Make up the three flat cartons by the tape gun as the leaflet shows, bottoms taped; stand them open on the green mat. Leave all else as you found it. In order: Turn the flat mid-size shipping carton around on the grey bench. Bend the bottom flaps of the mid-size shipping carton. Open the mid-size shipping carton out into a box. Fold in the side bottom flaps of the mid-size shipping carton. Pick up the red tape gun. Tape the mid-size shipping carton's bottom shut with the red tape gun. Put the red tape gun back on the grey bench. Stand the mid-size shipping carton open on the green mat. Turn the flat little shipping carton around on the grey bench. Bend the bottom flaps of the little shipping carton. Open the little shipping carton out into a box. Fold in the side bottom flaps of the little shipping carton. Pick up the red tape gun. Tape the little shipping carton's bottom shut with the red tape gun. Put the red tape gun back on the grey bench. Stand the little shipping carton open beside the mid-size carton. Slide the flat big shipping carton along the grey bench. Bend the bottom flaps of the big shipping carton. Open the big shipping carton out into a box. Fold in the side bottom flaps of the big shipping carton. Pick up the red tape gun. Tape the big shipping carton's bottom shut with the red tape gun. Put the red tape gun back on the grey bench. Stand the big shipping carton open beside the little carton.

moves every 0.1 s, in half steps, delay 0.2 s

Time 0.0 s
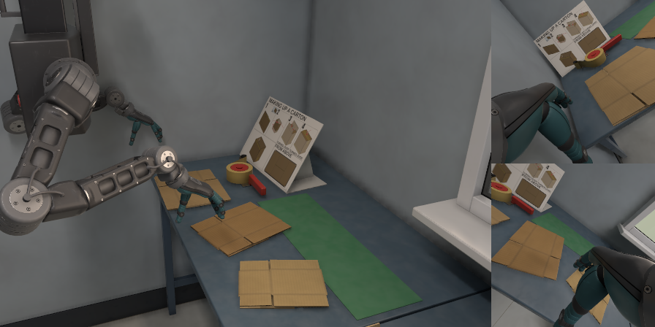C524 R466667535500600499593500537096t515488623i521606624m504606625r487607622e384617457 L397674695500600501407500463096t515512623i521394624m504394625r487393622e292634652

hold
Lt507496501i500497499m500499500
Lt537474501i501491496m500491499r500496499
Lt557443487i503475486m500478495r499487495
Lt548419466i505470479m500462483r497472485
Lt508415454i504473478m500466480r496470480
Lt485442465m501480484
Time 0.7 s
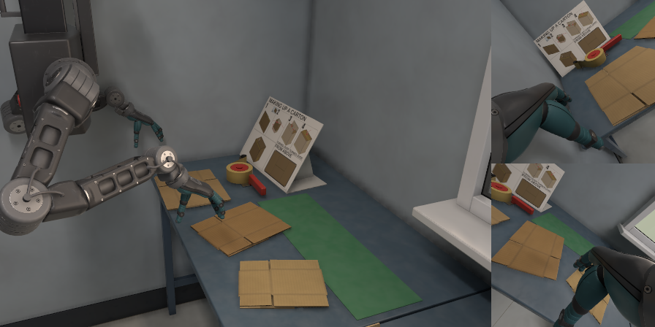C524 R466667535500600499593500537096t515488623i521606624m504606625r487607622e384617457 L397674695500600501407500463088t555486623i522384620m504382624r487387620e292634652

Lt480471483m501492492r498491491
Lt490490494r499496495
Rt503498500i500503499m500503500r500503499 Lt493495498i501497497
Rt501488495i501507497m500514496r498514495
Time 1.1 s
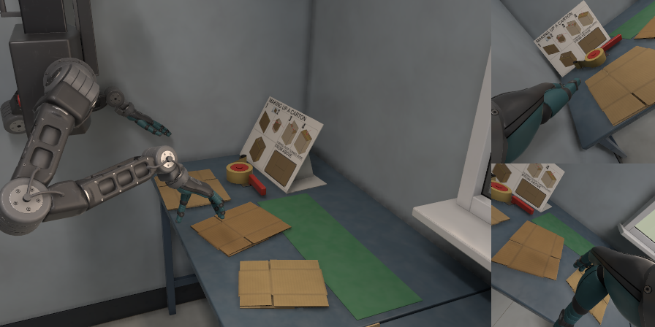C524 R466667535500600499593500537096t515488623i521606624m504606625r487607622e384617457 L397674695500600501407500463032t563401577i526359600m505348603r483358600e292634652

Ri502506498m500514496r497514494 Li500499498
Ri503506497m501514495r497513494 Li500500499
Ri502506498m501514494r498513492
Ri501506497m500514493r499513492
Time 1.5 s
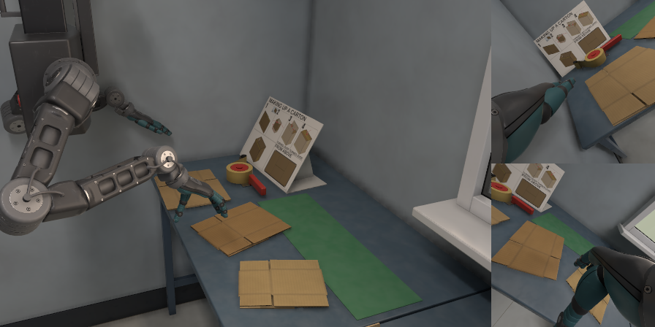C524 R466667535500600499593500537096t516479619i522610622m504618622r486619617e384617457 L397674695500600501407500463029t556396575i527357598m505347602r483355597e292634652

Ri501506496m500513492r499512491
Ri500506497m500510494r499511490
Rm500507496r499510490
Ri500505497m500505497
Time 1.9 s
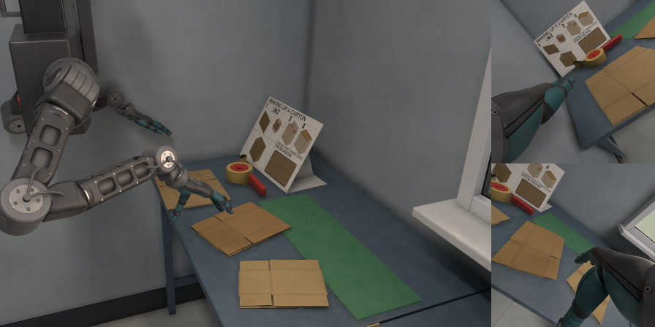C524 R466667535500600499593500537096t516476618i524616620m504636614r483635607e384617457 L397674695500600501407500463029t556396575i527357597m505347602r483355597e292634652

Ri501505496m500505497
Ri501505496m500505497
Ri501506496m500504497
Ri501509493m500504497
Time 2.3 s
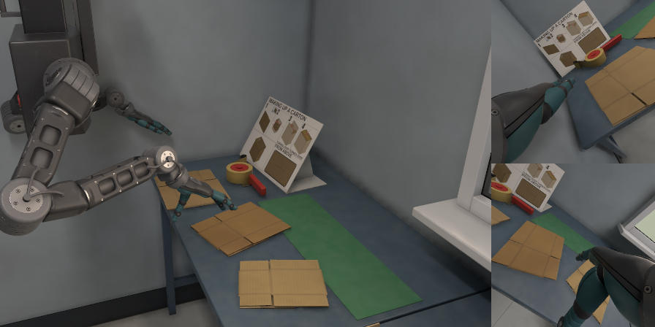C524 R466667535500600499593500537096t516476618i524623616m504644609r482645598e384617457 L397674695500600501407500463029t556396575i527357597m505347602r483355597e292634652

R514520502498488502500m500504497 L510514485502494500500
R538548505497468508500i500505496m500504497 L524536459506482501500
R560556503495456507500m500503497 L539552439510476503500e533532436
R570546502495452503500i500505496 L542554433512474504500e526522459
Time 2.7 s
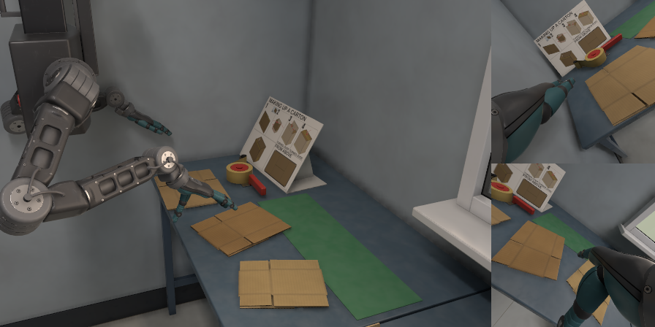C524 R467669535499600499592501540096t516476618i525631610m504651605r482645598e386616457 L397675695499600501408500462029t556396575i527357597m505347602r483355597e292635650

R564528517496450499500i501505496 L537552439512474502500e521516483
R557508528498450498500i501504496 L533552438512476502500e523518493
R545494541499450496500i501504495 L536550434512478502500e530520502
R528492557497448495500i500504495 L534550432512478502500e535522509
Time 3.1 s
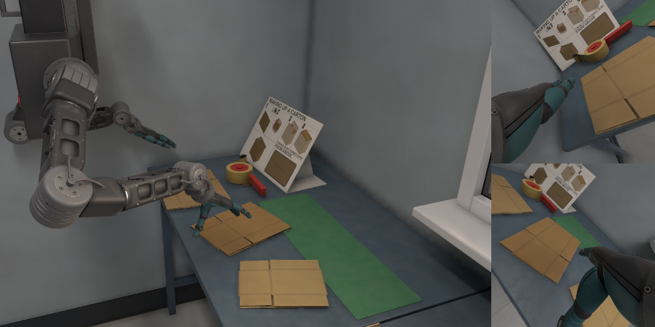C524 R480679537497600494573506568096t516476618i526636605m504653602r482645598e409608454 L405686682497600508416502445029t556396575i527357597m505347602r483355597e298640641

R512502570496448497500i500504495 L530548432514480502500e538524516
R509516574496450501500i500504495 L527544427514484502500e544526520
R514528571496450501500 L523538423512486502500e545524511
R520538570495450503500i501504495 L520536420512490500500e544522502
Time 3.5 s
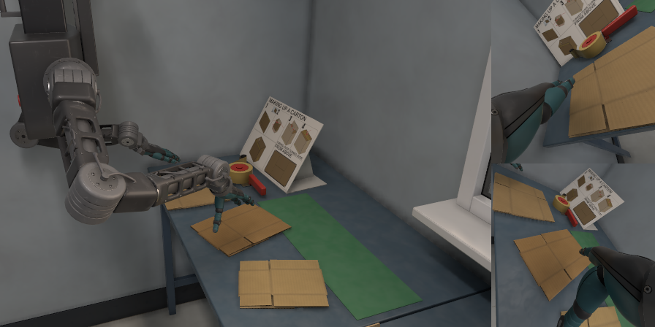C524 R487678548502600491542507590096t516476618i526638603m504654602r482645598e423611461 L412697667493598517426506433029t556396575i527357597m505347602r483355597e306645642

R522544568497450504500i501504495 L512530415512494500500e542518504
R525548566499450504500i501504495 L505524412512500500500e535514507
R525548564499452504500i500504495 L496514413510506497500e527510512
R528546561499452504500i500504495 L487508411508512497500e512506502
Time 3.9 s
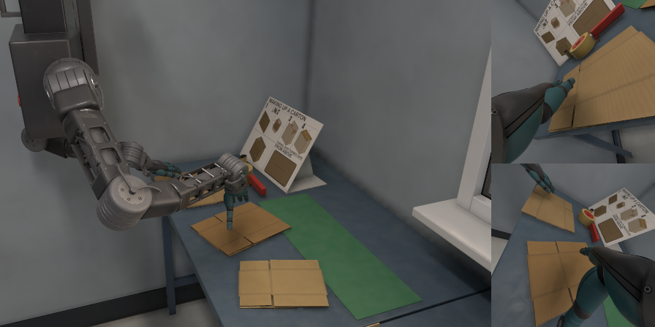C524 R490686563503599489507511599096t516476618i526640602m504654602r482645598e433625477 L416704650492596526432513428029t556396575i527357597m505347602r483355597e315650644

R530544559500452502500i500504495 L478500412507518497500e495500489
R531540553502452502500i501504495 L474496411505522497500e486494486
R523528538502464500500i501504495 L470492415503524494500e481492491
R512512518500482500500i501504495 L467492418503526494500
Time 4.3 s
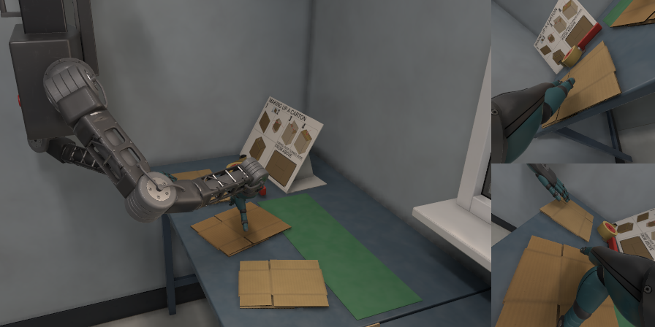C524 R496696576503599490471510595096t516476618i526641600m504654602r482645598e443631497 L414706632497594533427520435029t556396575i527357597m505347602r483355597e318651644

R502504500i500504495 L464494416501526494500
Ri500503496 L464496416497526493500
Ri500501498 L465500418495526493500
L467504420495524493500
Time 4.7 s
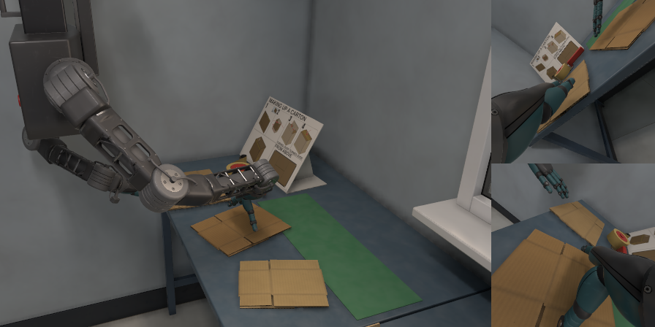C524 R499700581504600491455509589096t516476618i527645596m504654602r482645598e448631507 L408704614507593535417525450029t556396575i527357597m505347602r483355597e314649642

Ri500501498 L472512417493520493500
Ri500503496 L476520418489518492500
L481528419489514492500
L485534421487512494500
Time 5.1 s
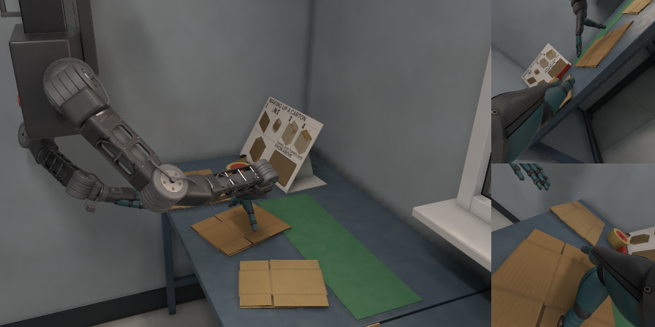C524 R499700581504600491455509589096t516476618i527643597m504654602r482645598e448631507 L401705596518594530411528464029t556396575i527357597m505347602r483355597e311648641

L489538422486508496500
L493542424486504496500
L494544426486502496500
Ri500501499 L496546429484502496500
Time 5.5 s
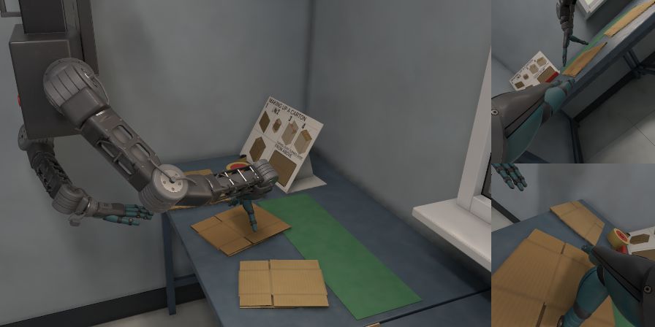C524 R499700581504600491455509589096t516476618i527645595m504654602r482645598e448631507 L398712579524595520409529470029t556396575i527357597m505347602r483355597e314649635

L498536447488502496500
L499516476
L501504496
Ri500499500
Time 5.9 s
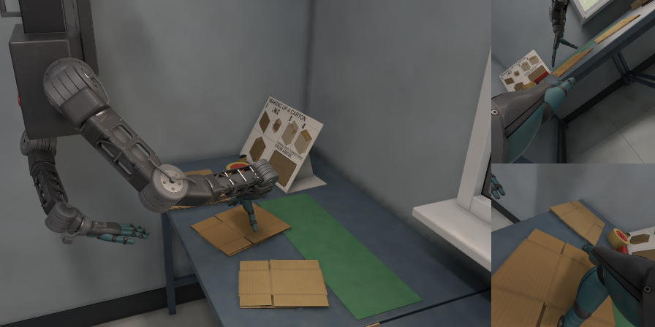C524 R499700581504600491455510589096t516476618i527646594m504654602r482645598e448631507 L397721564528596511410530468029t556396575i527357597m505347602r483355597e319649626

hold
R502512500i500498502
R502530500
R502538500
